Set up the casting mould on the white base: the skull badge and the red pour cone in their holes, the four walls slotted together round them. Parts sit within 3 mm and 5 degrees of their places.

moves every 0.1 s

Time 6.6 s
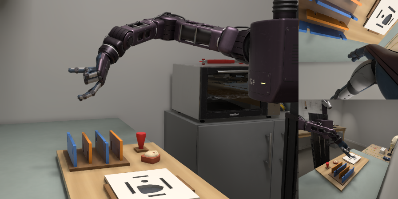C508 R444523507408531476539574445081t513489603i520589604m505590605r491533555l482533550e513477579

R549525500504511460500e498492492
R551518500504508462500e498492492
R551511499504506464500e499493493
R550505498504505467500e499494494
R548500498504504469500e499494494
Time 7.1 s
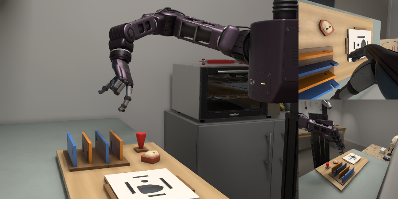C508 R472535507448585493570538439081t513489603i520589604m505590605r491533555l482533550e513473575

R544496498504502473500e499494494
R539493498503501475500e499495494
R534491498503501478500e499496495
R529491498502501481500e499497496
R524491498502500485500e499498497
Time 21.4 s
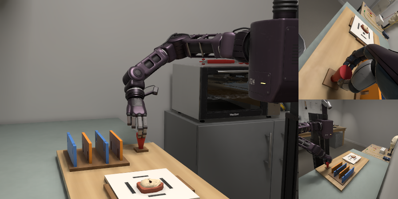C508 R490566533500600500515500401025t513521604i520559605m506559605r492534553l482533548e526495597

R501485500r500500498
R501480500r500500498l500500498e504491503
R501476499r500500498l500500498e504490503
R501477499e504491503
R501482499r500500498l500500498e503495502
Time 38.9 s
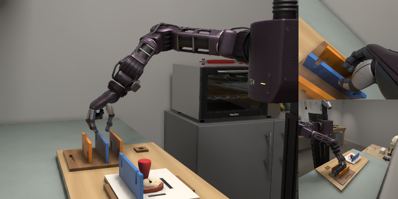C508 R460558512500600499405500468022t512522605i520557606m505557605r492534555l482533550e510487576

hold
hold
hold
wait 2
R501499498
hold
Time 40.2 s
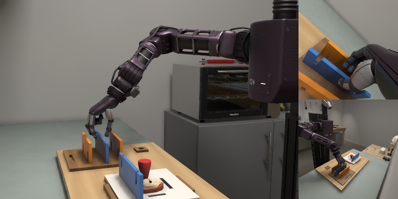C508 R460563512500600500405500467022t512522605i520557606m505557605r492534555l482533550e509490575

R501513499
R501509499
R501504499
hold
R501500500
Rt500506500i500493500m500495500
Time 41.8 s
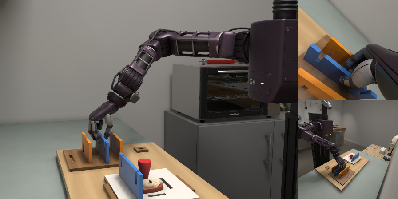C508 R460566512500600500405500468005t512529605i521545606m505546605r492534555l482533549e509492575

R501496499t501510498m500498499
R501492499i498493498m500497499l500500498
R501485499r500500498l500500498
R501480500
R501476500
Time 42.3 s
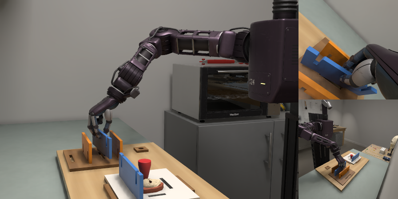C508 R460562512500600499405500467004t512529605i520545606m505547606r492534552l482533546e509490576

R501476499i499494498r499501498l500501499
R501481499e502486500
R501488499e501490499
R501494499e500496499
hold
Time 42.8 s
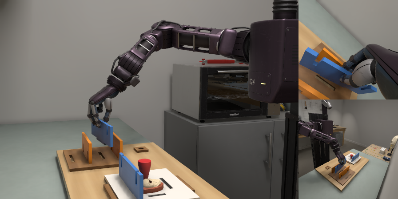C508 R460554512500600500405500467004t512529605i521545606m505547606r491535550l482534545e510485576

hold
hold
hold
R503496497t503509497i498494498m500496498
R506492494
R512487486500501500500
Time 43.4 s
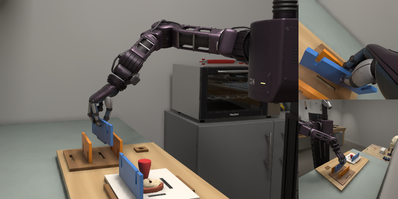C508 R461552511500600499405500468004t512529605i521545606m506547605r491535550l482534545e510484576

R518484478
R525482468500502500500
R530482462500503500500e492486474
R534485458501503500500e490486467
R535490457501503499500e490488463
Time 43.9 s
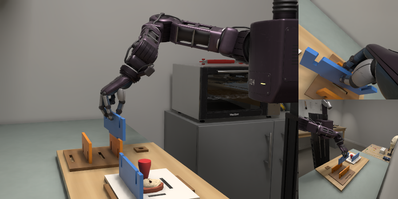C508 R472544496500600500404500471004t512529605i521544606m506547605r491535550l482534545e507479566

R537495455500503499500e490492457
R537499454499503500500e492490451
R537501455500503500500e498480444
R537502455500503500500e503479438
R536505456500503500500e504490442
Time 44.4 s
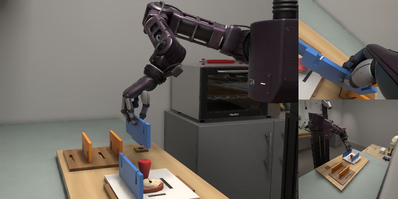C508 R490544473500600500403500476004t512529605i521544606m506547605r491535550l482534545e504471540

R535509457500503500500e507496443
R533519460500503499500e510502442
R529526464e507517450
R523531473499502500500e499536468
R515529482e495545482
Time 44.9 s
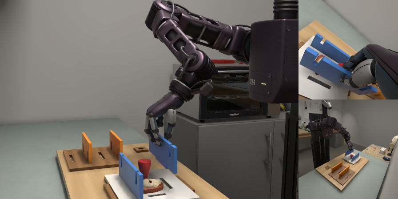C508 R505554455501600500402501481004t512529605i521544606m506547605r491535550l482534545e506477516

R508523491e495537493
R504515497500500500500e497525498
R502508500
hold
hold
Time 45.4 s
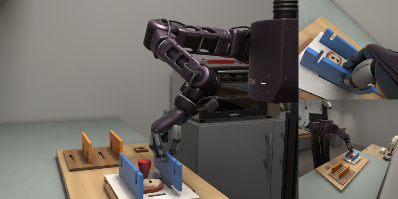C508 R507561452501600499402501482004t512529605i521544606m506547605r491535550l482534545e505488514

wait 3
R500499500
hold
hold
R501500500
hold
hold
R501501500499500501500
R501504501498499501500
R501506501498499501500
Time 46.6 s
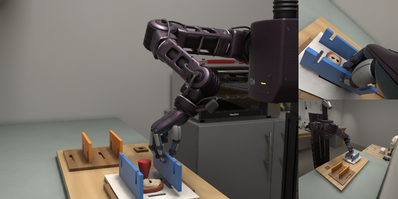C508 R506562453500600498402499481004t512529605i521544606m506547605r491535550l482534545e505489514

R501507501
R501506500
R501505499
R501503499
hold
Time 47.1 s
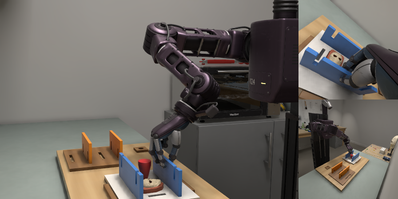C508 R506565453500600497402499481004t512529605i521544606m506547605r491535550l482534545e505491514

hold
R501501500t503507498i498495498m499498499
Rt501502500i499498500m500499500
Rt500499500i500501500m500501500
R501501500t500497500i500503500m500503500
Rt500495500i501507501m500505500
Rt500495500i500512500m500506500r500500502l500499502
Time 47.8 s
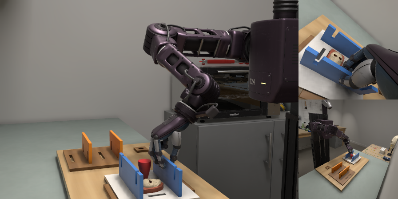C508 R507565453500600497402499481010t512526605i521548606m505550605r491535550l482534545e505492514

Rt500499500i499507499m500504500r500499504
Ri499502499l500499503
Ri499499499r500500503l501499502
R501495500r500500502l501499502
R500489500t500499500i500501500m500501500l500500501
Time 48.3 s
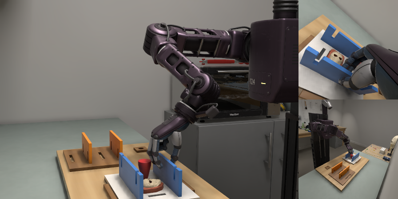C508 R507565453500600497402499481016t512525605i520553605m505554605r492534554l482532549e504491514

R497480506500499500500t500497500i500503500m500503500r500500501l500500501e500476507
R491473516e501458515
R484475529500498500500e501454526
R478483540501498500500e498467539
R473491546501497500500e495482550
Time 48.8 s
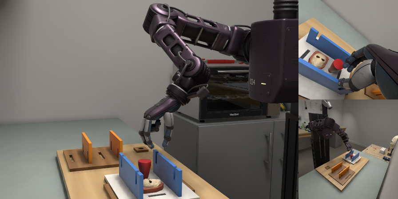C508 R501555463499600497402499478022t512522605i520556605m505557605r492534555l482532550e504476524

R472495548501497500500e495493555
R472497548501497500500e497500559
R472499548501497500500e501501558
R472500548501497500500e504509561
R472500547501497500500e508513560
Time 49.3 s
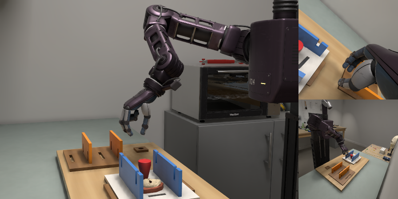C508 R487553487500600498404499473022t512522605i520556605m505557605r492534555l482532550e504475553

R472502548501498500500e512517560
R472503547501498501500e515519554
R474506545501497501500e516520547
R475509542e517521542
R481511532501498500500
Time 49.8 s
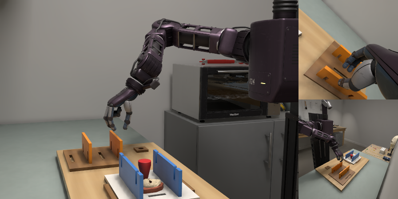C508 R473556510499600499405499469022t512522605i520556605m505557605r492534555l482532550e511484578

R490512519
R496509507
hold
hold
hold
hold
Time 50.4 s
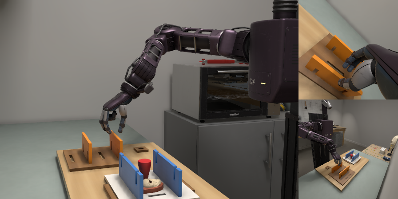C508 R470559516500600500405500468022t512522605i520556605m505557605r492534555l482532550e513487582

hold
R501499498
hold
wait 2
R502502499
R502506499
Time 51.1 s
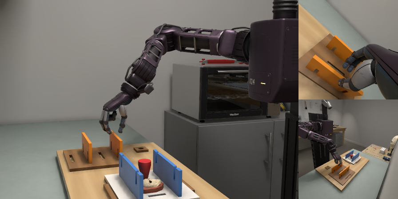C508 R470560515500600500405500468022t512522605i520556605m505557605r492534555l482532550e513488582

R502511500
R502514500
R502512499
R502509499
hold
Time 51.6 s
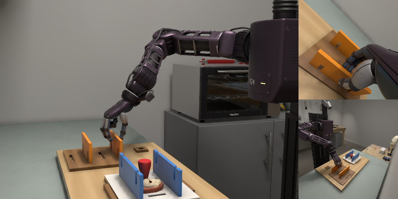C508 R471566515500600500405500468022t512522605i520556605m505557605r492534555l482532550e512491581

hold
hold
Rt501508500i500495500m500494500
hold
Rt500508500i500495500m500494500
Rt500507500i500494500m500494500
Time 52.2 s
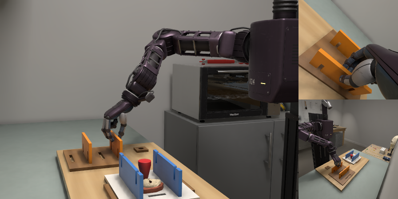C508 R471566516500600500405500468009t513530605i520551605m505550606r492534555l482532550e512491581

Rt500507500i500495500m500494500
Ri500494500m500496500
Rt500506498i499498499m500498498
Rt501510496i499497498m499496497r500500499l500501499
R500499499r500500497l501500498
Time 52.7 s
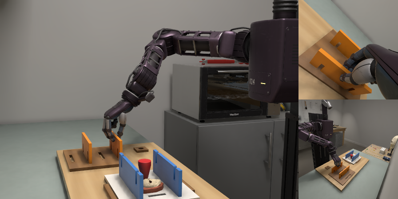C508 R471566516500600500405500468004t513532605i520549605m505549606r492534555l482533549e512491581

R500495499
R501489499l501500498
R501482499r500500498l500500498
R501477499e504484504
R501475499
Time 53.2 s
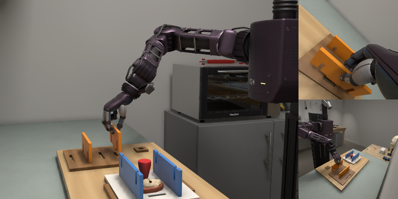C508 R471558515499600500405499468004t513532605i520549605m505548605r492534551l482533546e513488582

R501479500i499496499r500501498l500501499
R501485500
R501492499
hold
hold
R501499499
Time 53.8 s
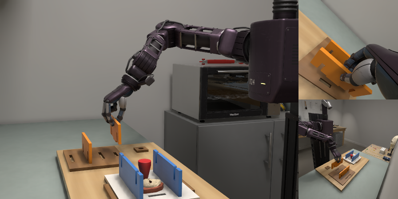C508 R471553515500600500405500468004t513532605i520549606m505548605r492535550l482534545e514484583

hold
R501498499
R502496496500498500500t500508498
R504493492500496500500
R507489483500491500500
R510487475500486500500
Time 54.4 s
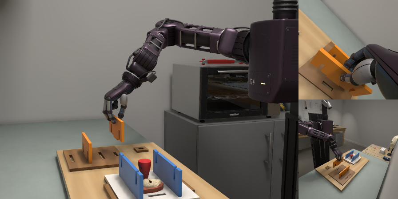C508 R472550511500600500408500460004t512532605i520549605m505548605r492535550l482534545e514483582

R512488469500482500500e494489486
R514489467499481500500e494489485
R514490466499481500500e493490483
R514491466499480500500e493492482
R513491466499480500500e493492480
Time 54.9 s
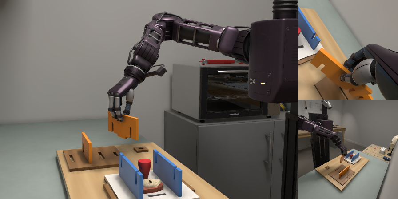C508 R478546496500600499424499435004t512532605i520549605m505548605r492535550l482534545e510478574

R514492466499480500500e493492479
R514493466499481500500e493492477
R514494466499481500500
R514495466499481500500
R514496465499480500500
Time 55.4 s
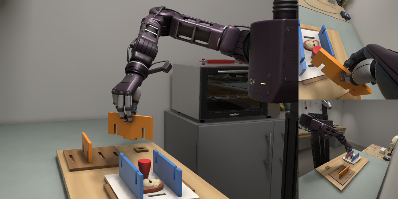C508 R484543480501600498450498413004t512532605i520549605m505548605r492535550l482534545e507474562

R514497466499480500500
R514498466499480500500
R514497466499481501500
R514498466500481501500
R514498466500480500500
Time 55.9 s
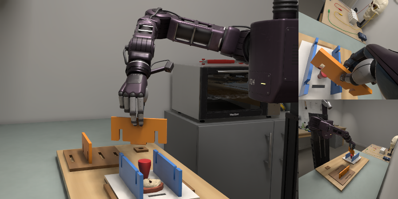C508 R491542461501600498485498401004t512532605i520549605m505548605r492535550l482534545e503477549

R514499466499480500500
R514500466499480500500e496518472
R514501466499480501500
R514501466499481501500
R514503466499481500500t499509497m500497499
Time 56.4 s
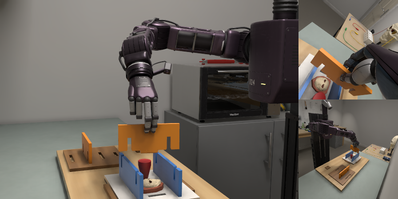C508 R497542444502600497519496402004t512532605i520549605m505548605r492535550l482534545e501487534

R513507469499482500500
R512512473499485500500
R508513483500490501500
R504512493
R501507499
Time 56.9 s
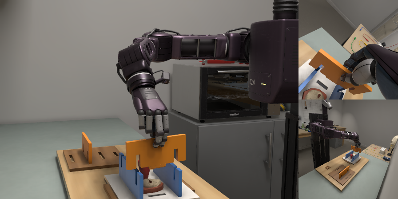C508 R501547435503600497537496407004t511532605i520549605m505549606r492535550l482534545e502496521

hold
Rt501508498m500495498
hold
hold
hold
hold
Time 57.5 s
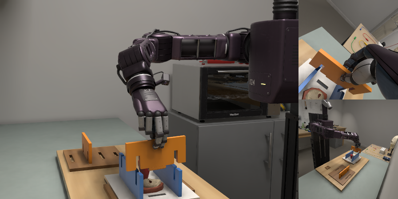C508 R501548435502600497537496407004t512532605i520549605m505549606r492535550l482534545e502496521

R501499501
hold
hold
hold
R503503499500504501500e500494502
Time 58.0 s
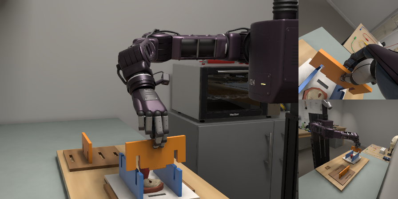C508 R501548435502600497536496407004t512532605i520549605m505549606r492535550l482534545e502496521

R504507499500507502500e499493502
R504513500500506502500e499498501
R502518500e500506500
R501517500
R501511500
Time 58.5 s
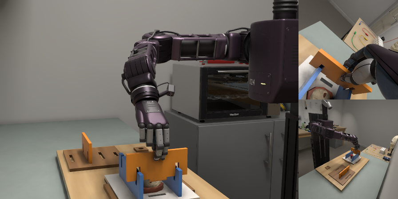C508 R501555435500600497530497405004t512532605i520549605m505549606r492535550l482534545e502497522

R501505500t502508497
hold
hold
hold
R501503499500499500500
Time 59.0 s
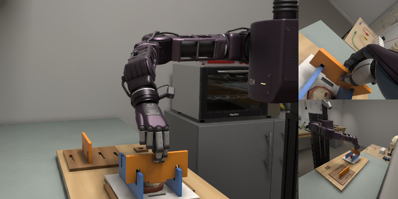C508 R501556435500600497530497405004t513532605i520549605m505549606r492535550l482534545e502498522

R501506499499498500500
R501510499
R501512500
R501514500
R501514500
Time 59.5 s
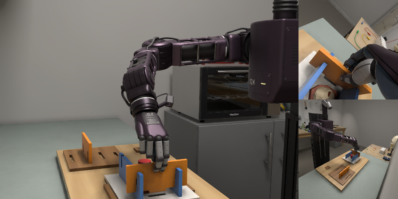C508 R501561435500600496532496405004t513532605i520549605m505549606r492535550l482534545e503502521

R501512500
R501508500
R501504499
hold
hold
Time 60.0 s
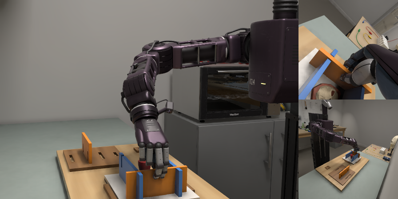C508 R501565435500600496532496405004t513532605i520549605m505549606r492535550l482534545e503505521

hold
Rt500504499i500498499m500498499
R501501500t500499500i500499500m500499500
Rt500498500i500502500m500502500
Rt500496500i500505500m500505500
Rt500494500i500507500m500506500r500500501l500500501
Ri500504500m500503500r500500502
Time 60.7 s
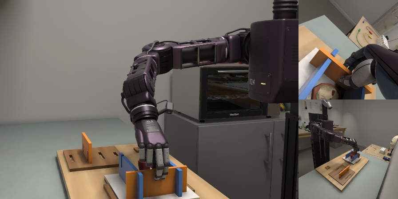C508 R501565435500600496532496405015t512526605i520554605m505554606r492534550l482534546e503505521

Rt500497499i500501500
R501496500t500500499i500498500r500500502l500500501
R501489500l500500501
R498480504500503500500t500497500i500503500m500503500r500500502l500500501
R492475513500508500500l500500501e494473516
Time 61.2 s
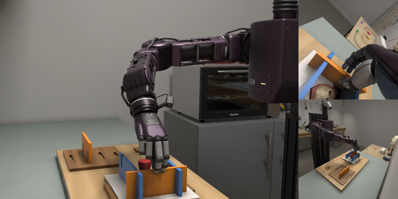C508 R500560436500600496529496405018t512524604i520555605m505555606r492534553l481534547e502502522

R485476523500514500500i500503500r500500502l500500501e493471526
R480483530500518500500l500500501e495473532
R477490533501520500500r500499502l501499502e497476532
R477496534501520499500l501499502e499479530
R476495533501520499500
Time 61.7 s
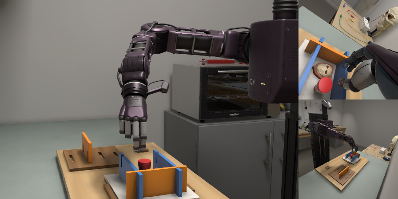C508 R491554450499600497502497400022t512522604i520557605m505557606r492534555l482533549e501489536

R477497533501520500500
R477497533501521500500
R477497534500521500500
R476498534500521500500e504485520
R476499533501520500500e505486520
